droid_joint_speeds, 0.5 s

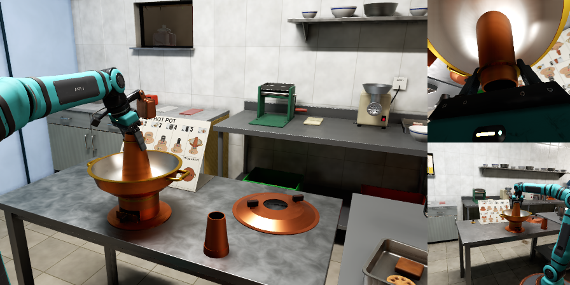R joints -37 -11 102 -13 72 38, 532 290 260, 37 1 -93, -2 100 0, 75. Camera 14 -687 591, 64 72 -29, 75 -66 0

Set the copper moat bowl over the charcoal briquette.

[0.00, 0.00, 0.01, 0.00, -0.02, 0.01, 0.17]
